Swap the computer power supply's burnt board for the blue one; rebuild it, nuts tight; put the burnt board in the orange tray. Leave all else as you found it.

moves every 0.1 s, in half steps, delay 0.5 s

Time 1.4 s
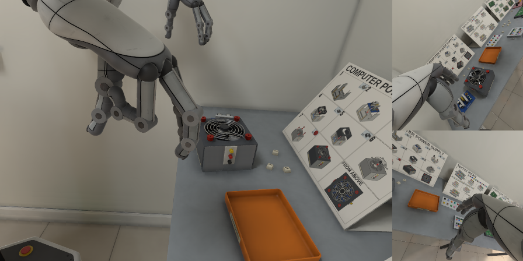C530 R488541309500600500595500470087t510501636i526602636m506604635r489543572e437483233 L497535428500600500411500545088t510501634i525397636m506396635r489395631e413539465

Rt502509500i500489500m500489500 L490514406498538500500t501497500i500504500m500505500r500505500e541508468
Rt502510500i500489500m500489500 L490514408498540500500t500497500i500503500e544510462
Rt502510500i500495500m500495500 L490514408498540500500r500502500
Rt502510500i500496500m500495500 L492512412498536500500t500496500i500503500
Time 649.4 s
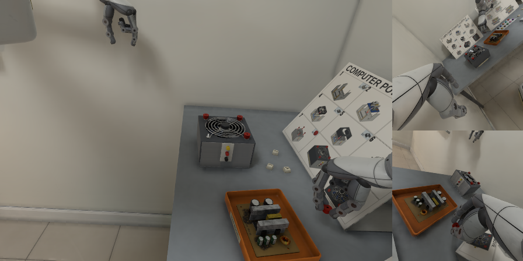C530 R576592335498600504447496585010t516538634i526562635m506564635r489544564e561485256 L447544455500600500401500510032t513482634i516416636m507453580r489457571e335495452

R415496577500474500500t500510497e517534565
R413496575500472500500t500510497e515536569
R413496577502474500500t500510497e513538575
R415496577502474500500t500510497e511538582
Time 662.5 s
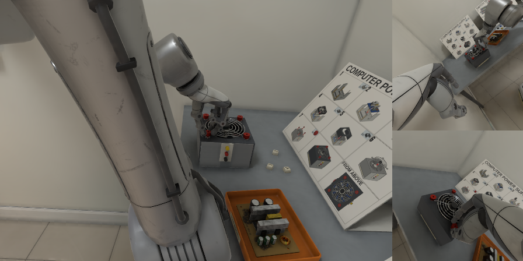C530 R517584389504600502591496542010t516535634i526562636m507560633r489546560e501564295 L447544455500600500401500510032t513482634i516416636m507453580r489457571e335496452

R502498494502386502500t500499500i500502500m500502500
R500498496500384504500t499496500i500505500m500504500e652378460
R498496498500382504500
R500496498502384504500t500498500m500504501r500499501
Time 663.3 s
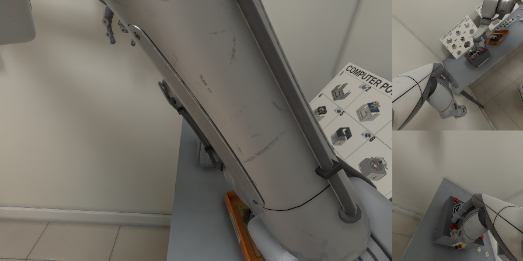C530 R517584389502600503515497599016t516532634i526565636m507563633r489546560e536544278 L447544455500600500401500510032t513482634i516416636m507453580r489457571e335495452

R500492500498390504500r500500504
R496492500498384504500
R494492500498384504500
R496494500496384502500r500500501
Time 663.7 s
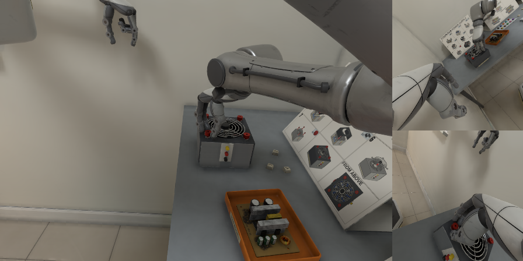C530 R517584389500600503438497579022t515531634i526570635m507568634r489544564e561513288 L447544455500600500401500510032t513482634i516416636m507453580r489457571e335495452

R496496500496384500500
R496498498496384498500e459496614
R498498498498384498500
R498498498498400498500
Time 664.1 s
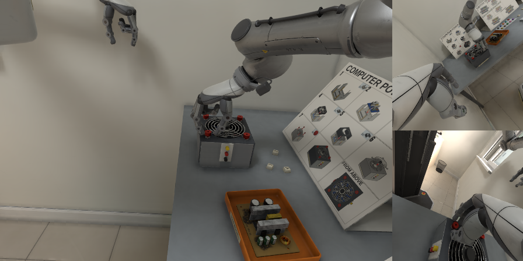C530 R517584389497600501400497502023t515531634i526571636m507570635r489543570e565501316 L447544455500600500401500510032t513482634i516416636m507453580r489457571e335495452

R500498498496442498500
R500498498
hold
hold
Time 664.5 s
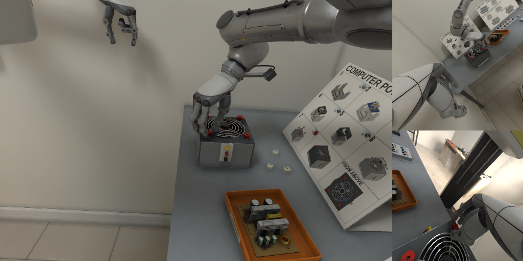C530 R517584389496600498424496436023t515531634i526571636m507570635r489543571e560501333 L447544455500600500401500510032t513482634i516416636m507453580r489457571e334495452

R500502496500502500500t500502500i499497500m500498500
R498504496502504500500t501504500i499494500m500496500
R498504496502506500500m500495500
R500500496500506500500t501504500i500494500m500495500
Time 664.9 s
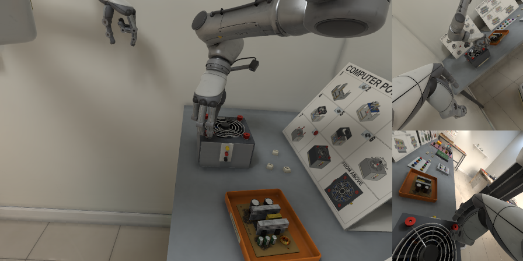C530 R517584389498600496460495408023t515531634i526571636m507570635r489543571e555501343 L447544455500600500401500510032t513482634i516416636m507453580r489457571e334495452

R500500496500510500500t501504500i500495500m500495500
R500500496500516500500t501505500m500496500
R502500496500536500500t500503500i500499500m500500499e509502482
R502502496500560500500t500505499i500498499m500498499
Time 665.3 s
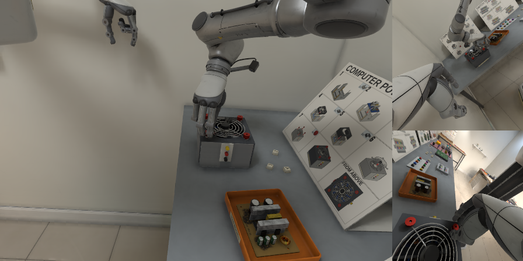C530 R517584389498600496459495409019t516533634i525568636m507568635r489543571e555501343 L447544455500600500401500510032t513482634i516416636m507453580r489457571e334495452

R502502496500586502500t501509497i499496498m500496498r500501497
R500500496500604502500t501512496i499494498m500493498r500500497e533506415
R502500496502614502500t501512496r500500497
R502502496502616502500t500508498i499495499m499495498r500500497
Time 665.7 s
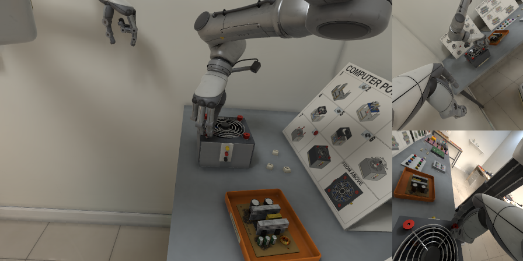C530 R517584389498600496450496413012t516535635i525562636m507563636r489543571e556501340 L447544455500600500401500510032t513482634i516416636m507453580r489457571e334495452

R502500496502616502500t500508498r500500497e525500387
R502500496502616500500t500509497i499494498m499494497r500500497
R502500496502612500500t500509497r500501497
R500500498504608502500t500508497r500501497e481558385
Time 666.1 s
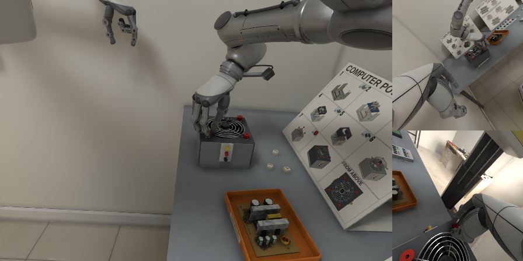C530 R517584389497600497413496451011t516536634i526562635m507564635r489544569e561502329 L447544455500600500401500510032t513482634i516416636m507453580r489457571e334495452

R498500498504604502500t500508498r500501497
R498500496504604500500t500509498r500501497e424632393
R498500498504608498500t500509498
R500500498504614498500t500509497i498495498r500501499
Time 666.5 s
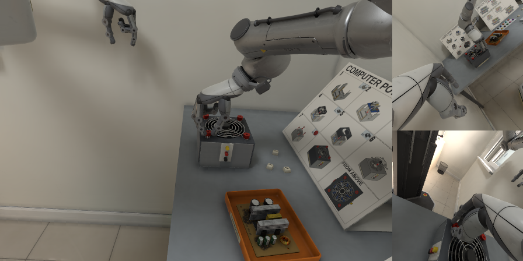C530 R517584389497600500405497531009t516538634i526562636m506564635r489544566e566501307 L447544455500600500401500510032t513482634i516416636m507453580r489457571e334495452

R500498498504618496500t500509497r500501499
R502500498502618496500t500509497
R502500498502618496500t500509497
R502500498500618496500t500510497e355596570
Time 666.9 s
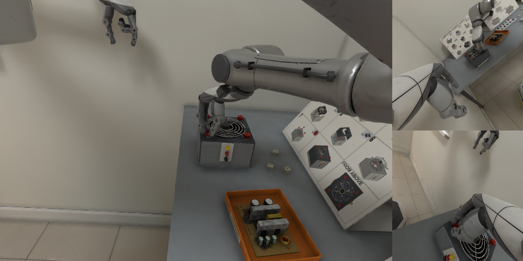C530 R517584389498600502460497592009t516537634i526561635m506563635r489545561e553526281 L447544455500600500401500510032t513482634i516416636m507453580r489457571e334495452

R500498498500604498500t500510497m500496498
R498498498498582498500t500510497
R498498496498552498500t500510497
R498498496498524496500t500509497
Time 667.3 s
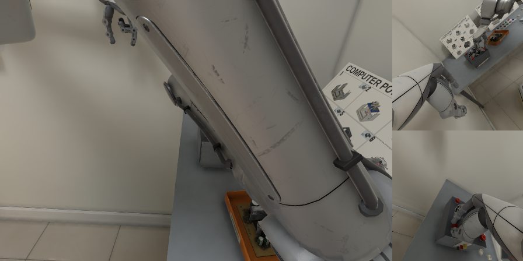C530 R517584389500600504531496595009t516537634i526561635m506563635r489546560e531548278 L447544455500600500401500510032t513482634i516416636m507453580r489457571e335495452

Rt499509497m500494498
Rt499505499i499496499m501496499
R500498496500500500500t499506498i499495498
R500496496500490500500t500503499i499497499m500498499
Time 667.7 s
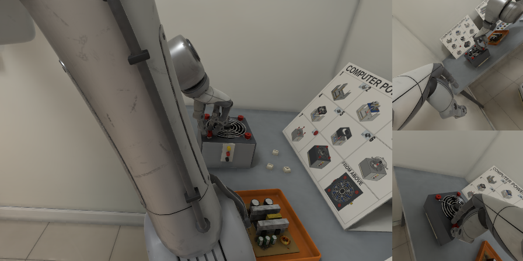C530 R517584389502600503586497551009t516537634i526561635m506563635r489546560e505563292 L447544455500600500401500510032t513482634i516416636m507453580r489457571e335496452

R500494496500474500500t500501500i500499500m499500500
R502494496500446500500t500499500i500501500m499500499e568474457
R502494498500414500500m500501500
R502496498500392502500i500501499m500501499e635424425
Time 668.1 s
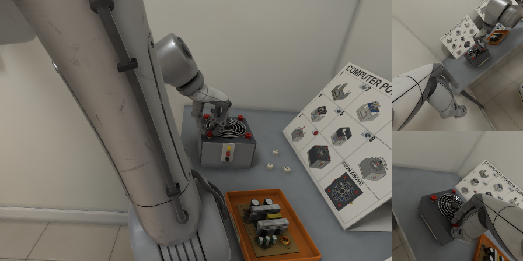C530 R517584389504600502591495542009t516537634i526562635m506564635r489546560e501565295 L447544455500600500401500510032t513482634i516416636m507453580r489457571e335496452

R502498496502384502500t500499500i500502500m500502500
R502498496502384504500t499496500i500505500m500504500
R500498498502384504500t499495499m500504500
R500496498502386504500t500497500
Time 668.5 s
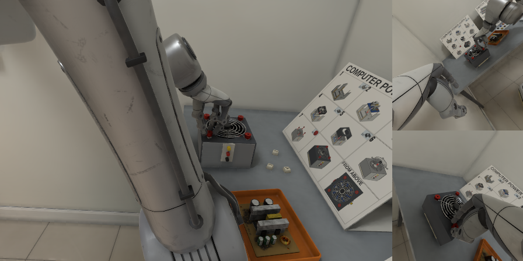C530 R517584389504600502581496558011t516536634i526563636m506565636r489546560e508562290 L447544455500600500401500510032t513482634i516416636m507453580r489457571e335496452

R502496498500388504500i500503500r500498505
R504494498500390504500r500497507
R506494498500394504500i500502500r500498509e574364609
R506494498498396504500m501501500
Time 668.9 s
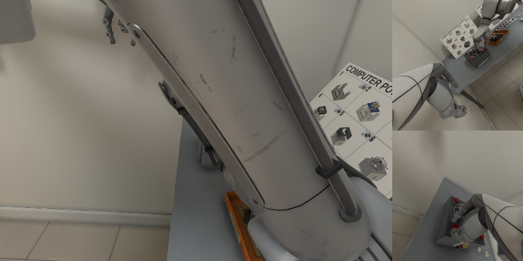C530 R517584389502600503514497599015t516534634i526565635m506567635r489546560e536544278 L447544455500600500401500510032t513482634i516416636m507453580r489457571e335495452

R500492500498390504500r500500504
R496490502498386504500
R494492502498384504500
R496494502496384502500r500500501
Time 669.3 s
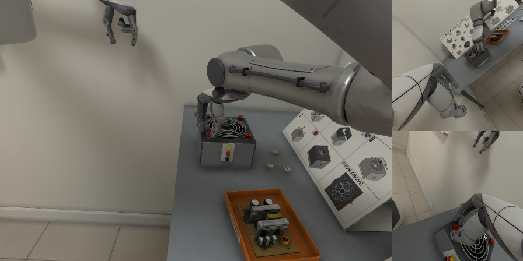C530 R517585389499600503438497578022t515531634i526569635m506570635r489544564e561513289 L447544455500600500401500510032t513482634i516416636m507453580r489457571e335495452

R496496500496382500500
R496496500498384498500e459496616
R498498500498384498500
R498498500496400498500
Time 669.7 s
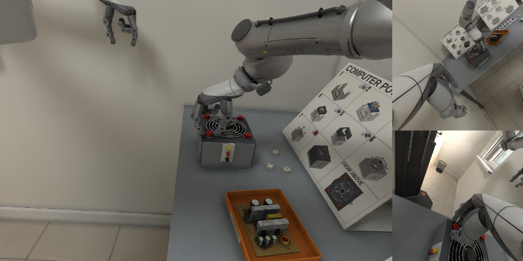C530 R518584388497600502401497513023t515531634i526570635m507570635r489543571e566501310 L447544455500600500401500510032t513482634i516416636m507453580r489457571e335495452

R498498498496444498500
R500498498498480498500
hold
hold
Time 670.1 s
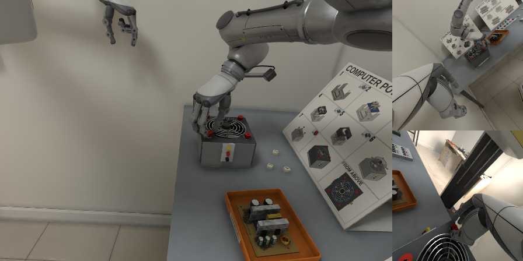C530 R517584389496600499424496435023t515531634i526570635m507570635r489543571e559502332 L447544455500600500401500510032t513482634i516416636m507453580r489457571e334495452

R500502498500504500500t500502500i500498500m500498500
R498504498t501504500i500495500m500496500
R498502496500506500500m500496500
R500500496500506500500i500495500m500495500
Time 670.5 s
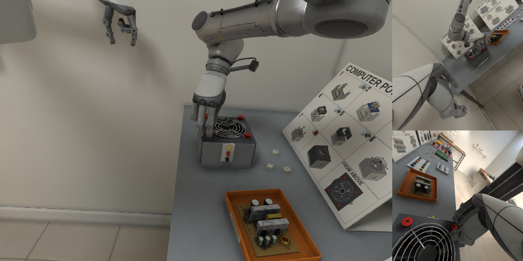C530 R517584389498600496460495408023t515531634i526570635m507570635r489543571e555501343 L447544455500600500401500510032t513482634i516416636m507453580r489457571e334495452

R500500496500510500500t501504500i500495500m500495500
R500500496500516500500m500495500e504498494
R500500496500536500500t500501500i499499500m499500500
R502502496500560500500t500505498i499498499m500500499r500500499
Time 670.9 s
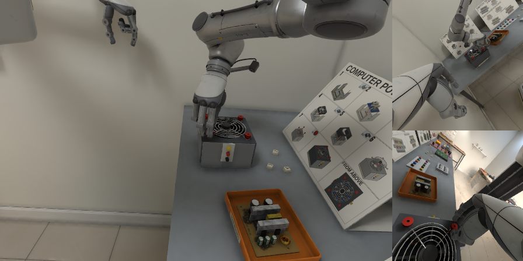C530 R517584389498600496459495409020t516533634i526568635m507569635r489543571e555501343 L447544455500600500401500510032t513482634i516416636m507453580r489457571e334495451

R502502496502586500500t501509497i499496498m500498498r500500497
R502500494502604502500t501511497i499495498e534506413
R500500494502614502500t501510497r500500497
R500500494500616502500t501510498i499495499m500498500r500500497
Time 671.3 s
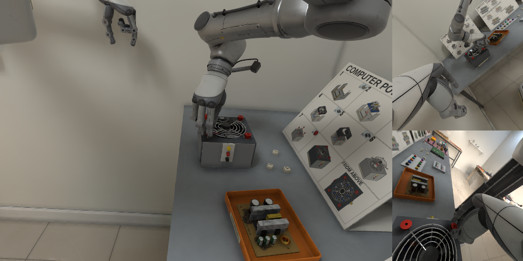C530 R517584389498600496453496412013t516534634i526563636m507563635r489543571e555501342 L447544455500600500401500510032t513482634i516416636m507453580r489457571e334495452

R498500494502616502500t501510497r500500497e525500387
R500500494502616502500t501510497r500500497
R498500494502612502500t501510497i499495498r500501497
R496500494504608502500t500510497r500501497e481558385
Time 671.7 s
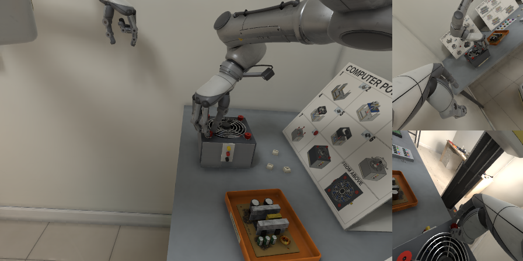C530 R517584389497600498408497460010t516536634i526563635m507561634r489543569e562502324 L447544455500600500401500510032t513482634i516416636m507453580r489457571e334495452

R494500494504604502500t500509498m499498499r500501497e453606380
R492500494504604500500t500510497r500501497
R492500496504608500500t500510497
R494500498504614498500t500510497m500498499r500501499
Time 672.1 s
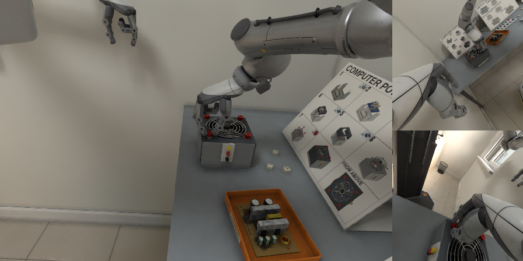C530 R518584389497600500405497531010t516536634i526562636m507561634r489544566e566501307 L447544455500600500401500510032t513482634i516416636m507453580r489457571e334495451

R498500498504618498500t500510497r500501499
R498498498502618498500t500509497
R498500500500618496500t500509497
R498500500500618496500t500510497i499494498m500497499
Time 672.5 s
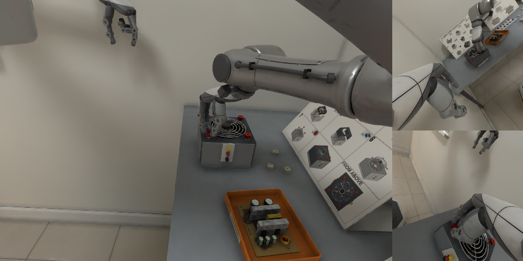C530 R517584389498600502452497588010t516536634i526562635m506561634r489545562e558518285 L447544455500600500401500510032t513482634i516416636m507453580r489457571e334495452

R498498500500604496500t500510497m500498499
R498500500500582496500t500511497e405540572
R498500500498552498500t500511497
R500500498498524498500t500511498
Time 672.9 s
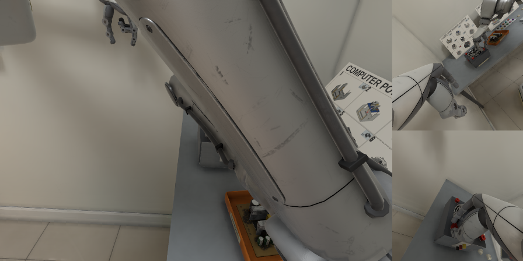C530 R517584389500600504540497591009t516536634i526563635m506560634r489546560e523554281 L447544455500600500401500510032t513482634i516416636m507453580r489457571e335496452

Rt500510498
Rt500510497
Rt500510497
R500498498500490500500t500505499i499498500m500499500
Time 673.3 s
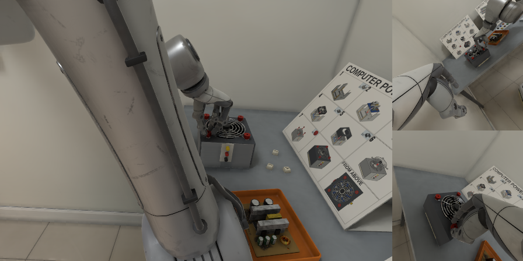C530 R517584389503600503586496551009t516536634i526562635m506560633r489546560e505563291 L447544455500600500401500510032t513482634i516416636m507453580r489457571e335496452

R502494498500474500500t500500501i499500500m500501500
R502494498500446500500t500499500i500501500
R502496498502414500500m500501500e605452432
R502496496502392500500t500499499i501501500m500502500
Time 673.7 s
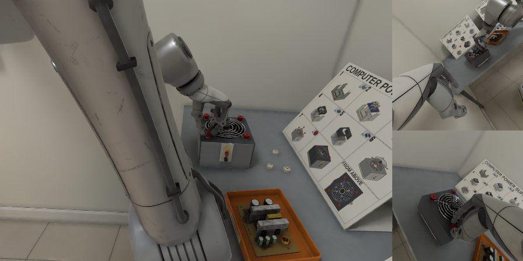C530 R517584389504600502591496542009t516536634i526562635m506560633r489546560e502564295 L447544455500600500401500510032t513482634i516416636m507453580r489457571e335496452

R502496494502384502500i500502500m500502500
R500498496500384504500t499496500i500506500m500506501r500499501
R498498498500384504500t499497500m500507501r500498505e652358492
R500496498502386504500i500505500m500506501r500498508
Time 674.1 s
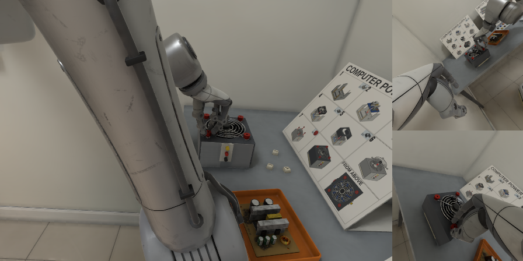C530 R517584389504600502581496559011t516534635i526563635m506560633r489546560e507562290 L447544455500600500401500510032t513482634i516416636m507453580r489457571e335496452

R502496496502388504500m500504501r500498508
R504496496500392506500r500499506e601346588
R506494498498394504500
R504492500498394504500r500500502
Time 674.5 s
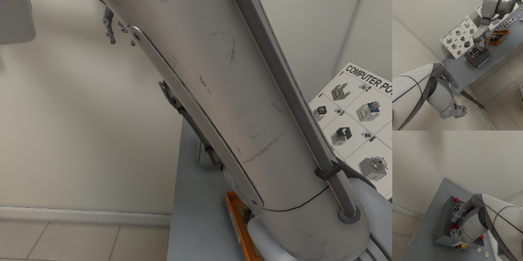C530 R517584389502600503514497599015t516533634i526565635m506563634r489546560e536544278 L447544455500600500401500510032t513482634i516416636m507453580r489457571e335495452

R500492500498390504500
R496492500498386504500
R494494500498384504500
R496494500498382502500
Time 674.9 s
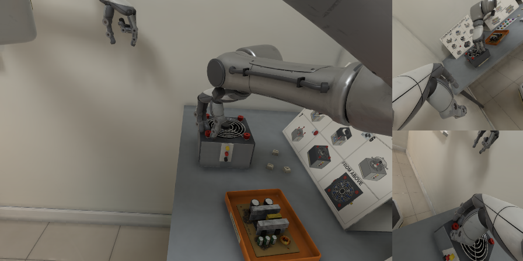C530 R517585389499600503431497573024t515531634i526570635m506570635r489543570e564507294 L447544455500600500401500510032t513482634i516416636m507453580r489457571e335495452

R496496500496384500500
R496498500496384498500
R496498500498384498500e458492606
R498498498498400498500
